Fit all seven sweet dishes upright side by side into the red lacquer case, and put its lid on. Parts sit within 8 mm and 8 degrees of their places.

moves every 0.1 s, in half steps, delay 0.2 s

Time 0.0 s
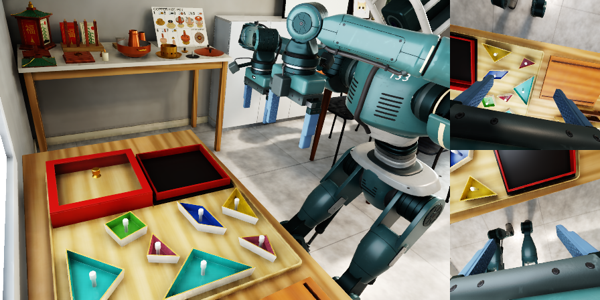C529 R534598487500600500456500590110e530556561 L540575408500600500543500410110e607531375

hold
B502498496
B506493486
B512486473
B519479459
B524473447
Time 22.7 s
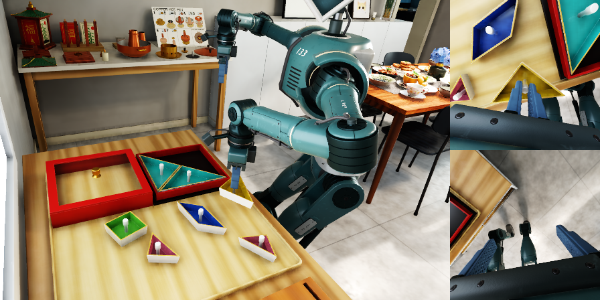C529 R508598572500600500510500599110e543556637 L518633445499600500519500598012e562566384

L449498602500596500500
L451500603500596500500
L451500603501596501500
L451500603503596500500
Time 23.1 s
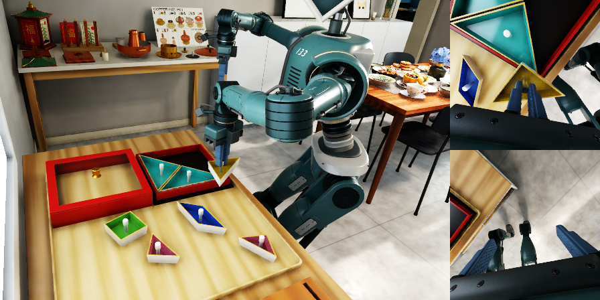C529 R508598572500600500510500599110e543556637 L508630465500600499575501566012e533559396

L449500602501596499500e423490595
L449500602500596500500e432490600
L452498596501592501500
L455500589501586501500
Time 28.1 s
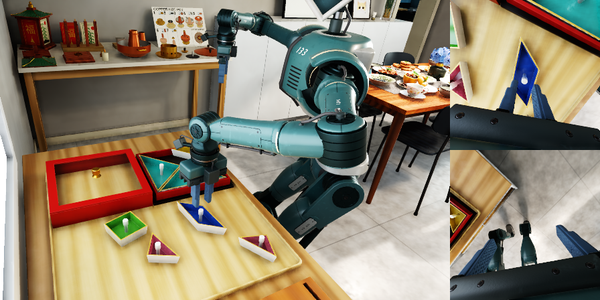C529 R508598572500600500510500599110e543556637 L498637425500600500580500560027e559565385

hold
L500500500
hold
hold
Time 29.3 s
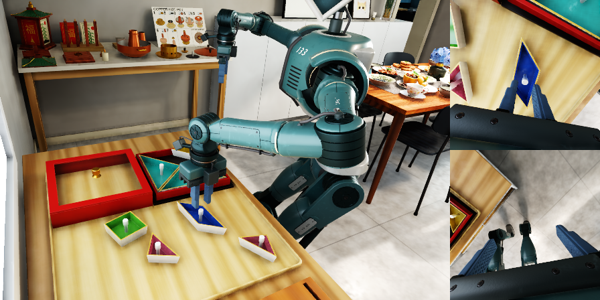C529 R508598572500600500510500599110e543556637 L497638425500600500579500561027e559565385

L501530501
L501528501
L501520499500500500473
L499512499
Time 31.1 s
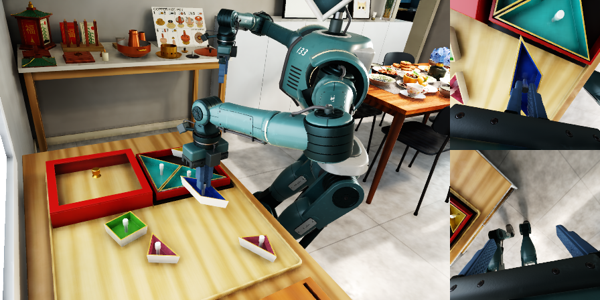C529 R508598572500600500510500599110e543556637 L498631439500600500582500558012e552564387

L507500627500510500500
L507500621500510500500
L505500612501510501500e415484580
L503508586503508500500
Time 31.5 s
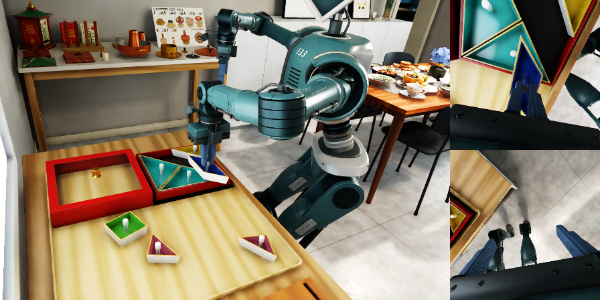C529 R508598572500600500510500599110e543556637 L499630465500600499586500552012e531559398

L503512556
L502514528500502500500
L499510510
L499506501
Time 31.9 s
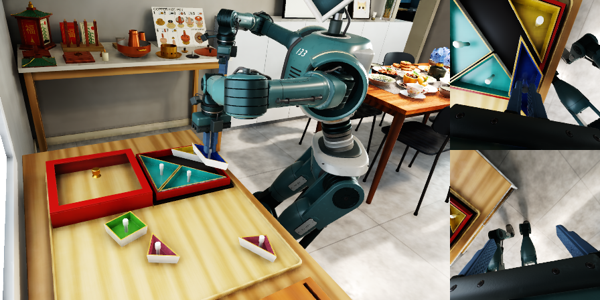C529 R508598572500600500510500599110e543556637 L500631483500600500588500547012e517558412

hold
hold
L500508497
L500516497501502499500
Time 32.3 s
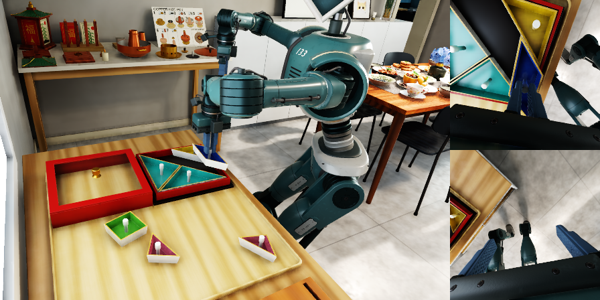C529 R508598572500600500510500599110e544556637 L500633485500600500589500546012e515558414

L500526497
L501532499
L501534499
L500530500
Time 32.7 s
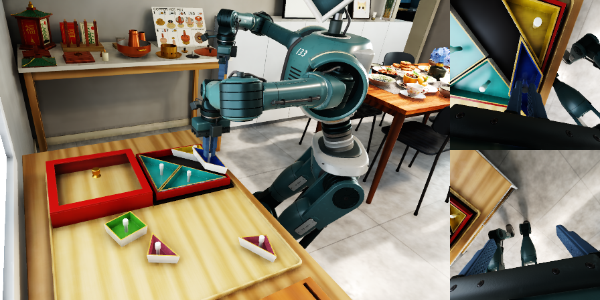C529 R508598572500600500510500599110e544556637 L500637484500600500589500546012e515560413

L500524500
L500518500
L500510500
L500506500500500500515
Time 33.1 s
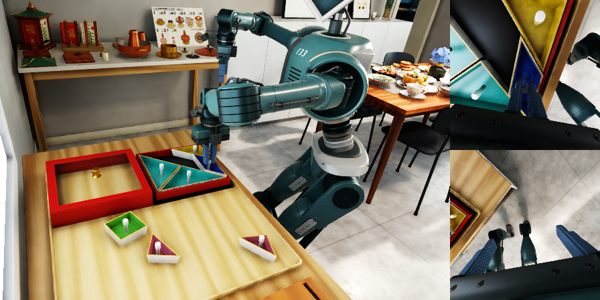C529 R508598572500600500510500599110e544556637 L500643484500600500589500546012e514563414

hold
L500502500
hold
hold
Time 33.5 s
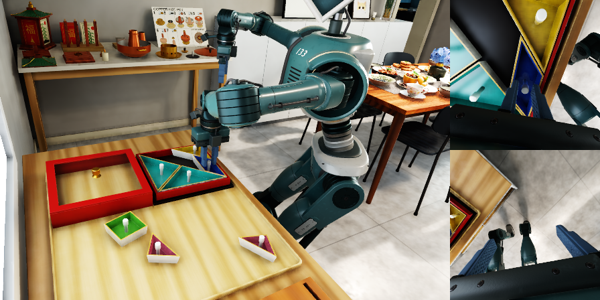C529 R508598572500600500510500599110e544556637 L500644484500600500589500546027e514564414

L500498500
L500496500
L500488500
L499480499
L495466493
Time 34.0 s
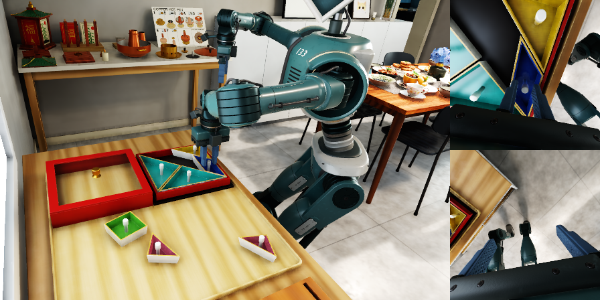C529 R508598572500600500510500599110e544556637 L500643484500600500589500546027e514564414

L489458485500498500500e514474481
L474468463500496500500e525480469
L458486436500496500500e536492460
L440498409500494500500e548502446
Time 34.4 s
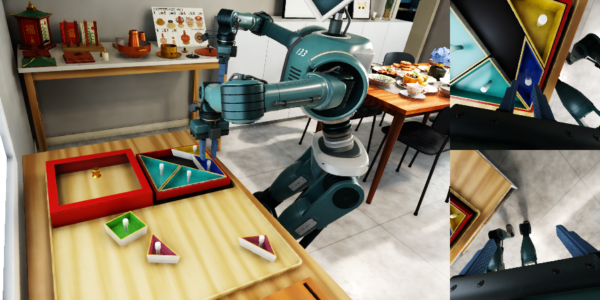C529 R508598572500600500510500599110e544555637 L499636482500600500589500546027e516561412

L427500392500492500500e550504450
L424502384500492500500e544504459
L422502383500492500500
L421498381500492500500
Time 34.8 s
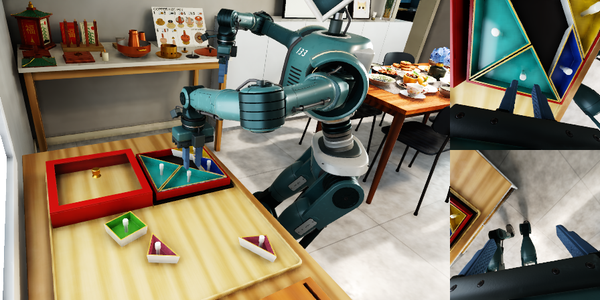C529 R508598572500600500510500599110e544555637 L486636463500600501586499551027e525560403

L421502381500492500500
L420500383499492501500
L421500384499492501500
L426502391499494501500
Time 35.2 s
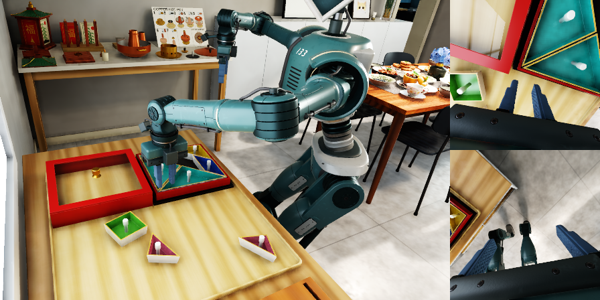C529 R508598572500600500510500599110e544555637 L470635438501600502583499556027e531562398

L432502399499494501500e473502521
L447508424
L462512447499496501500
L480516474
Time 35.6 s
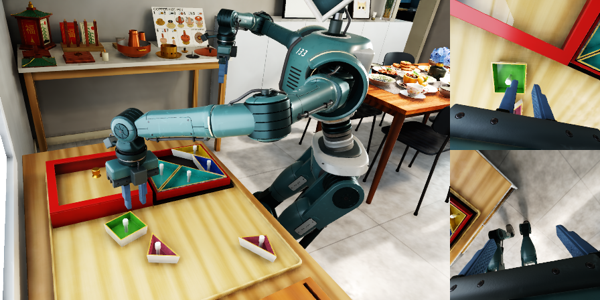C529 R508598572500600500510500599110e544555637 L455636416500600501580499560027e528563400

L492512491
hold
L499502501
hold
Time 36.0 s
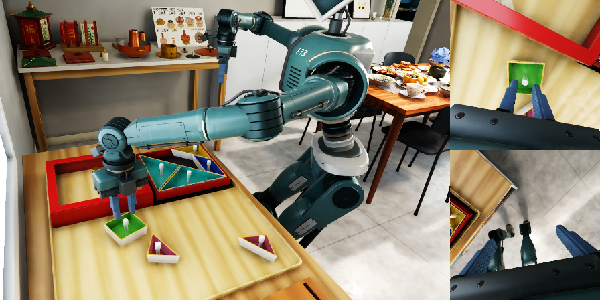C529 R508598572500600500510500599110e544555637 L452638410500600501580499561027e524565403

hold
L500506500
L501514501499500501500
L501524501
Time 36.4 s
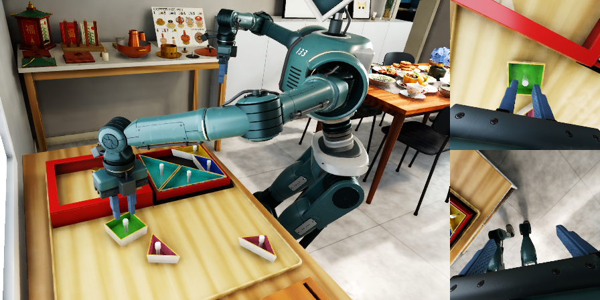C529 R508598572500600500510500599110e544555637 L452639411500600501580499561027e524565403

L503528500
L501526499
L500518500500500500473
L500512500
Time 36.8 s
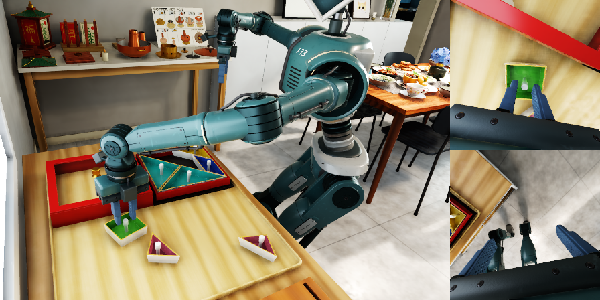C529 R508598572500600500510500599110e544555637 L452643411499600500580500561027e524566403

hold
hold
hold
hold
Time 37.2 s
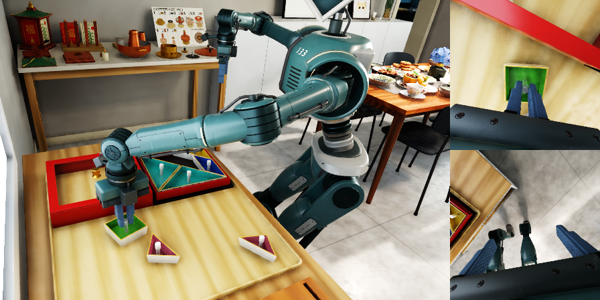C529 R508598572500600500510500599110e544555637 L452645411500600500580500561012e524568404

L500498500
L500490500
L499476501
L502448507
L505428518499498499500
L510430543500494500500
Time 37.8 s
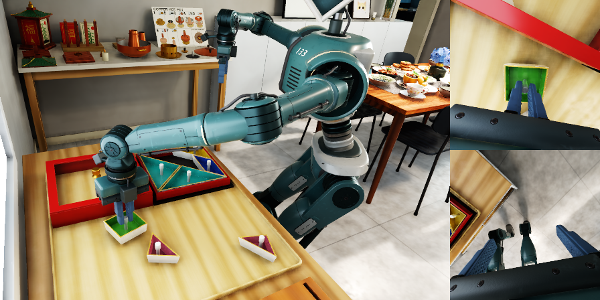C529 R508598572500600500510500599110e544555637 L452642411499600500579500561012e524567403

L517450574500488500500
L527476602500484500500
L531492621500482500500e491482510
L533500631501480499500
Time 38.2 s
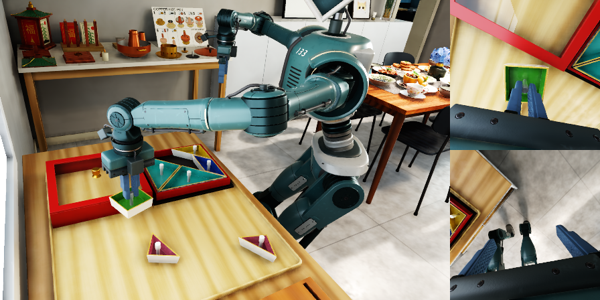C529 R508598572500600500510500599110e544555637 L455630422499600500576501565012e526562402

L532498633501480499500
L534500633501480499500
L533500631500480500500
L534500633500480500500e456488555
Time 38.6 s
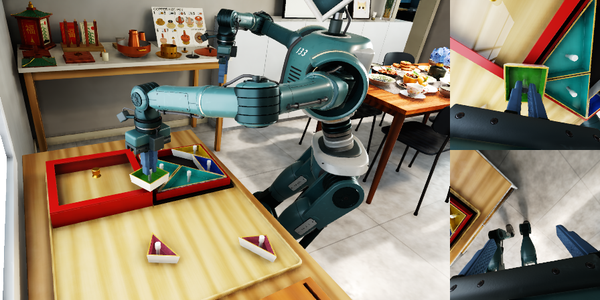C529 R508598572500600500510500599110e544555637 L461630449500600500566500575012e522559405

L534500633501480501500e455486562
L531500627503480500500e457490566
L528500616501482499500
L522506589500486500500
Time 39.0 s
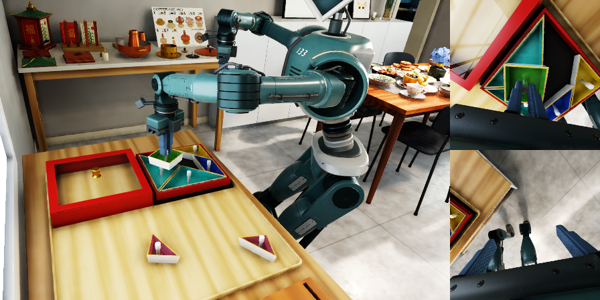C529 R508598572500600500510500599110e544555637 L468630476499600500555501584012e513557416

L516514560500490500500
L509516529
L502510510
L499504501
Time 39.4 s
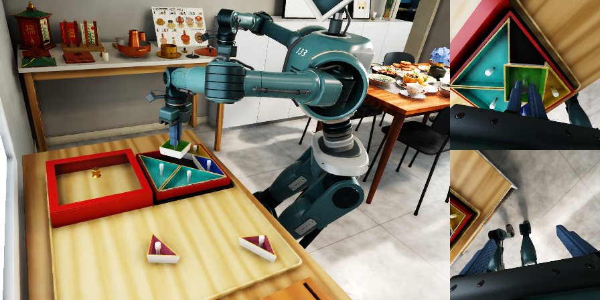C529 R508598572500600500510500599110e544555637 L472632493500600500547500588012e507557428

hold
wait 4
L500500497
hold
hold
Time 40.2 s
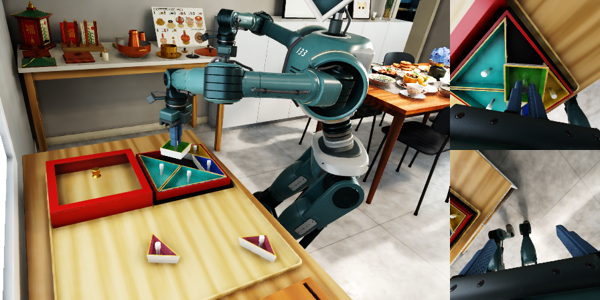C529 R508598572500600500510500599110e544555637 L472633494500600500547500588012e506558429

hold
L501506501501498501500
L500514503
L501526501
L499532501499500501500
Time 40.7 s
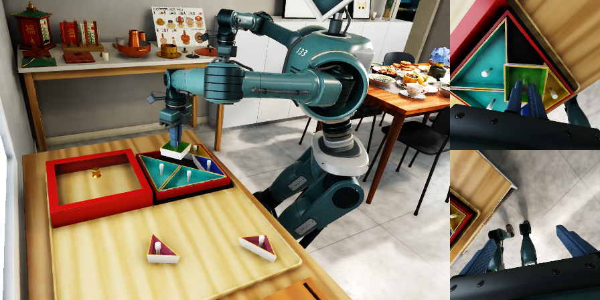C529 R508598572500600500510500599110e544555637 L472633494499600500547500588012e506558429

L500534500
L500530500
L500524500
L500516500
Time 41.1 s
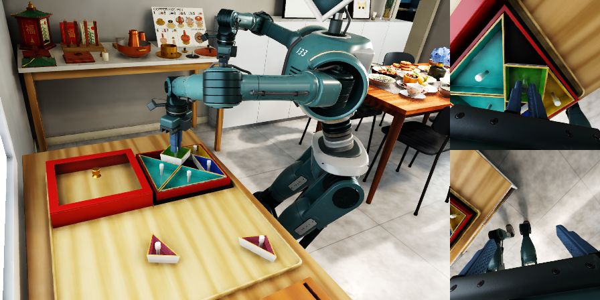C529 R508598572500600500510500599110e544555637 L472639494499600500546501589012e505561430

L500510500
L500506500500500500515
hold
hold
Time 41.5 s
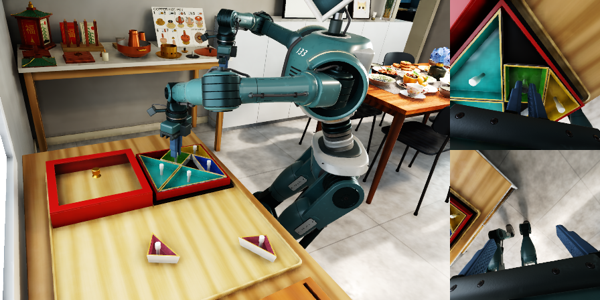C529 R508598572500600500510500599110e544555637 L472643494499600500546500589012e505563430

hold
hold
L500498500
L500496500
L500488500
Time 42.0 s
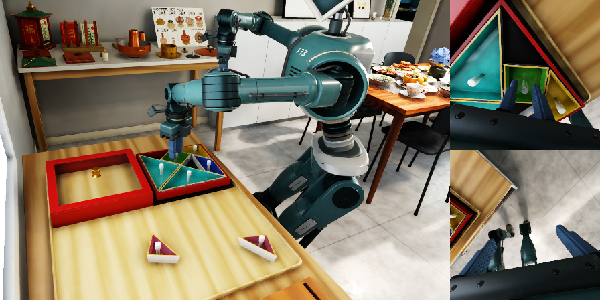C529 R508598572500600500510500599110e544555637 L472644494499600500546500589027e505563430

L500478500
L500466494
L500458482
L502468453500498500500
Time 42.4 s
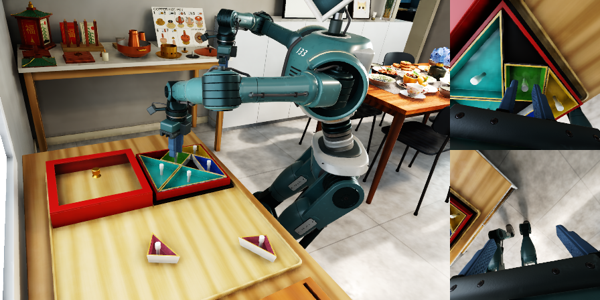C529 R508598572500600500510500599110e544555637 L472641494499600500546500589027e505562430

L501486423e532486440
L502498392500498500500e548494419
L503500374501496499500e560498412
L504500364
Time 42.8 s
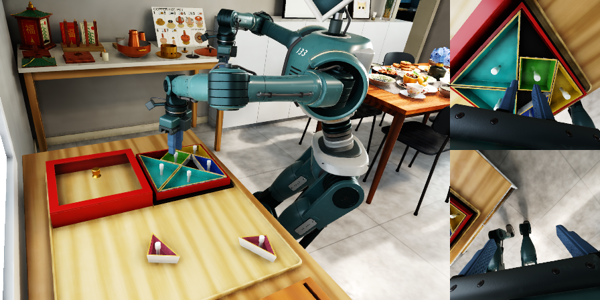C529 R508598572500600500510500599110e544555637 L472635485498600500546501589027e509559422

L503500361499496499500
L503500361499496499500
L503502361
L505500362500496500500
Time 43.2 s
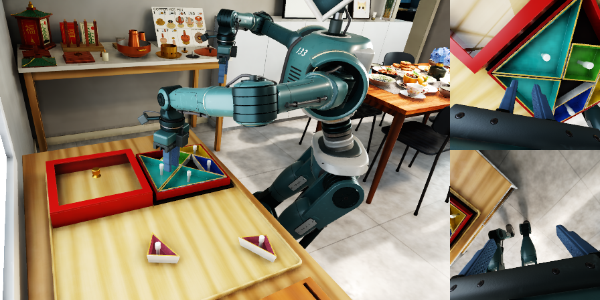C529 R508598572500600500510500599110e544555637 L473635457499600501543500590027e523559404

L505500362
L502500362500496500500
L502502362499496499500e548506476
L504502367e540500482
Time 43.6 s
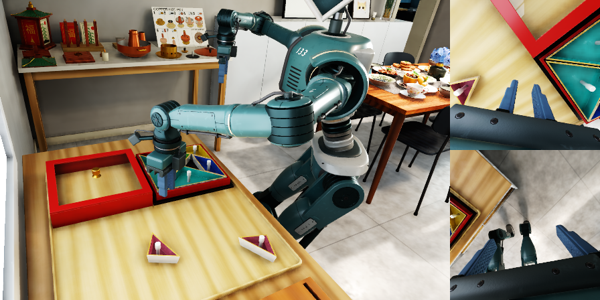C529 R508598572500600500510500599110e544555637 L474635429499600501541500591027e539562393

L503500379499498501500
L503506406499498501500
L502514438
L501516469499498499500
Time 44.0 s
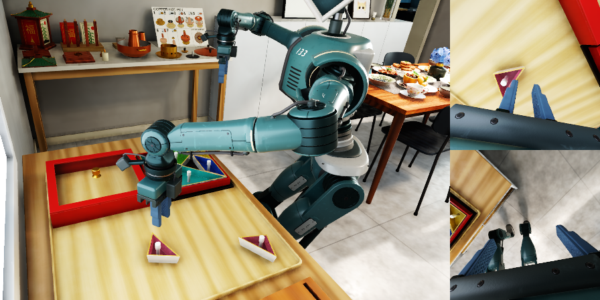C529 R508598572500600500510500599110e544555637 L475635401499600501539500592027e548563388

L499512489
L499506499
hold
hold
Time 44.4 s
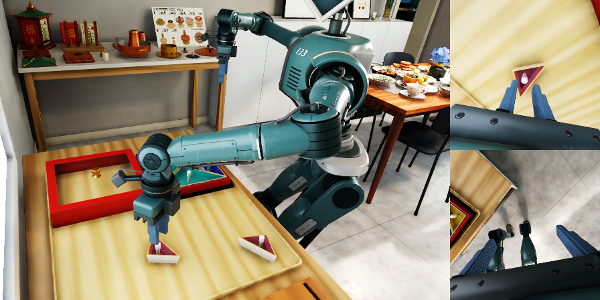C529 R508598572500600500510500599110e544555637 L476638393500600501538500593027e549564388

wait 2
L499508501
L497514500
L497524500
L497526500
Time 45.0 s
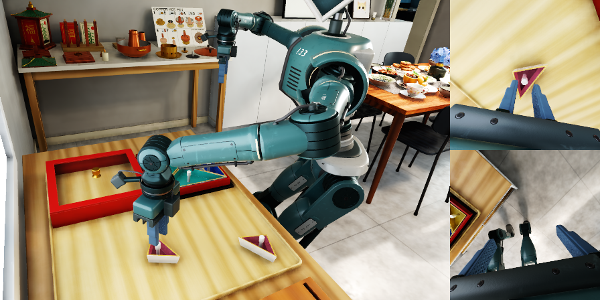C529 R508598572500600500510500599110e544555637 L475639393499600500538500593027e548564388

L499526501
L500520500500500500473
L500512500
L500506500
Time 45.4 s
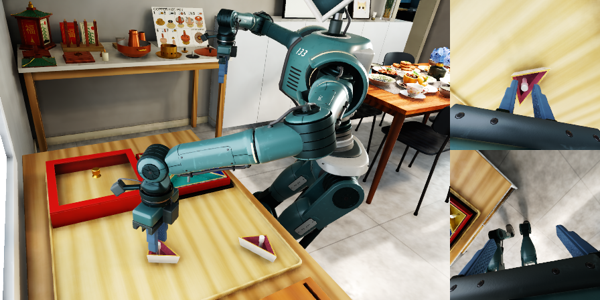C529 R508598572500600500510500599110e544555637 L475644393500600500538500593027e546565389

hold
hold
hold
L500498500
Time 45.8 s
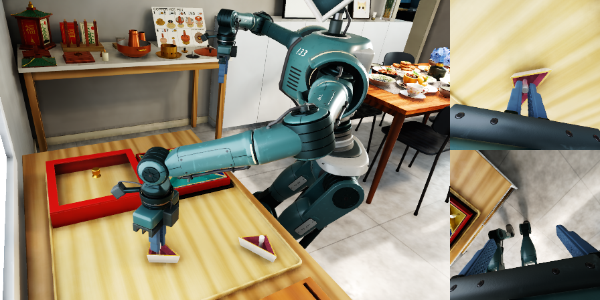C529 R508598572500600500510500599110e544555637 L475645393500600500538500593012e546565389

L500490500
L500476503
L503448521500502500500
L505428542501506499500
L509432577501510499500
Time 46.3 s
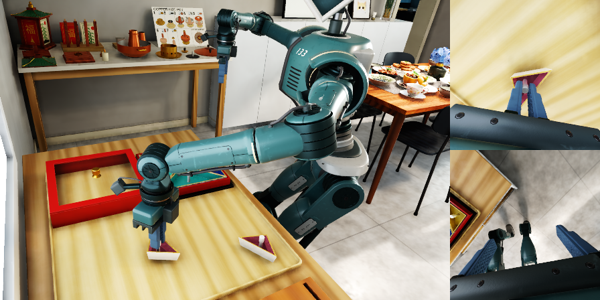C529 R508598572500600500510500599110e544555637 L475642393500600500538500593012e547565389

L513452605500512500500
L514476625500512500500e481486510
L518492634500514500500e468484515
L518498636500514500500
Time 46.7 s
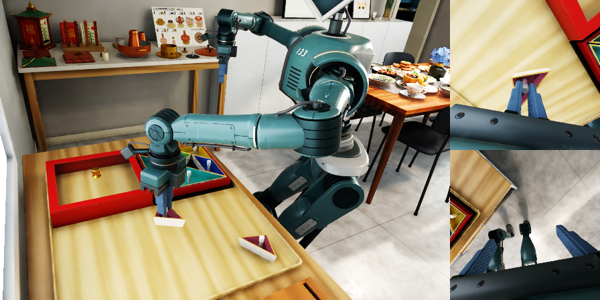C529 R508598572500600500510500599110e544555637 L477630411499600500544500590012e549563388

L519500638501516499500
L518500636501516499500
L518502639501516501500
L516500638501514501500e427482555
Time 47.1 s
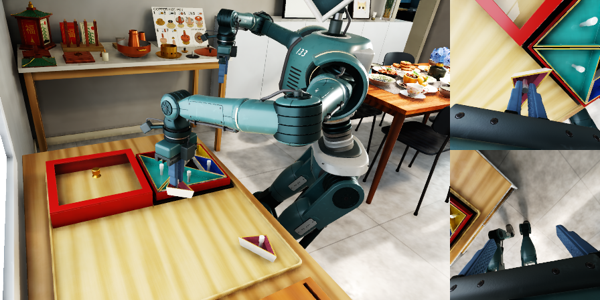C529 R508598572500600500510500599110e543555637 L481630442500600500555500584012e537560394

L516500635500514500500e423480565
L516500629500514500500e425486572
L515502618501512499500e433494575
L512506591503510500500e451498561
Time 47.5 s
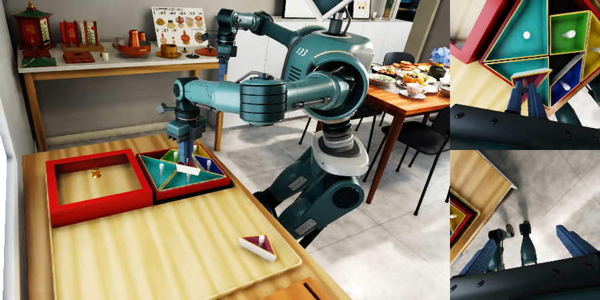C529 R508598572500600500510500599110e543555637 L484630467499600499562501578012e525557403

L508512560501506501500e467500546
L505514531501504501500
L501512511
L499506501
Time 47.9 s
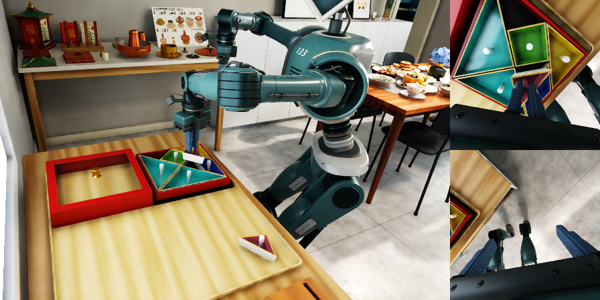C529 R508598572500600500510500599110e544555637 L486631485499600500567501574012e514556416

L499502499
hold
hold
L499506499
L499516499500498500500
